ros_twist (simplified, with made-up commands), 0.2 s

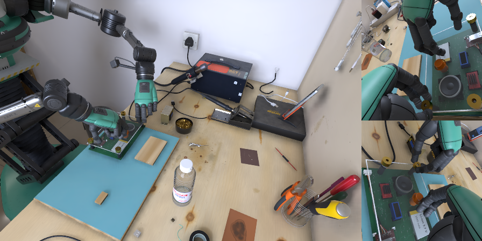R 548 -29 61, 1 0 -100, 63 78 1, 49, tips 15 14 124, 23 79 126, 6 79 125, -10 40 66, -21 39 59. L 586 105 62, 1 0 -100, -50 86 0, 7, tips 16 -34 123, 25 -59 125, 6 -55 124, -10 -41 58, -21 -41 53. Base. Camera 926 -399 558, -27 72 -64, 91 41 7

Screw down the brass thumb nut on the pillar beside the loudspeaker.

right_twist: {linear: {x: 0.000, y: 0.000, z: 0.000}, angular: {x: 0.00, y: 0.00, z: 0.00}}
right_gripper: {position: 0.051}
right_thumb: {thumb_x: 0.000, thumb_y: 0.000, thumb_z: 0.000}
right_index: {index_x: 0.001, index_y: 0.005, index_z: -0.001}
right_middle: {middle_x: 0.000, middle_y: 0.000, middle_z: 0.000}
right_ring: {ring_x: 0.000, ring_y: 0.000, ring_z: 0.000}
right_little: {little_x: 0.000, little_y: 0.000, little_z: 0.000}
left_twist: {linear: {x: 0.000, y: 0.000, z: 0.000}, angular: {x: 0.03, y: -0.01, z: -1.73}}
left_gripper: {position: 0.000}
left_thumb: {thumb_x: 0.000, thumb_y: 0.000, thumb_z: 0.000}
left_index: {index_x: 0.000, index_y: 0.005, index_z: 0.000}
left_middle: {middle_x: 0.000, middle_y: 0.000, middle_z: 0.000}
left_ring: {ring_x: 0.000, ring_y: 0.000, ring_z: 0.000}
left_little: {little_x: 0.000, little_y: -0.005, little_z: -0.005}
cmd_vel: {linear: {x: 0.000, y: 0.000}, angular: {z: 0.00}}
